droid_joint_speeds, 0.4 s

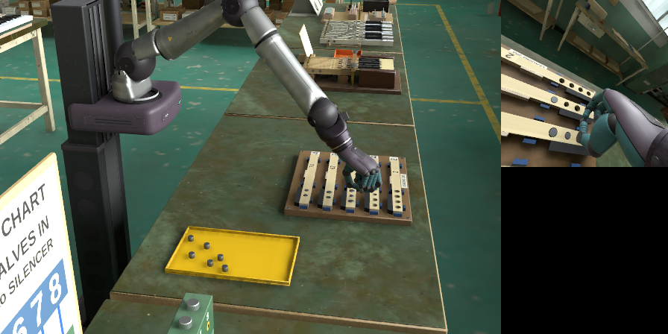R joints 6 62 -14 73 49 12 -40, 717 -151 871, 0 0 -100, 97 -24 0, 1, tips 18 34 106, 19 55 108, 6 45 63, -10 42 56, -22 42 51. Torso joints 738. Base. Camera 697 -1620 1621, -17 89 -42, 98 18 0

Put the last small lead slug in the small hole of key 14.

[-0.05, 0.14, -0.04, -0.18, -0.03, 0.05, 0.08, 1.00, 0.000, 0.000, 0.000, 0.000, 0.000, 0.000, 0.000, 0.000, 0.000, 0.000, 0.000, 0.000, 0.000, 0.000, 0.000, 0.000, 0.000, 0.000, 0.000]
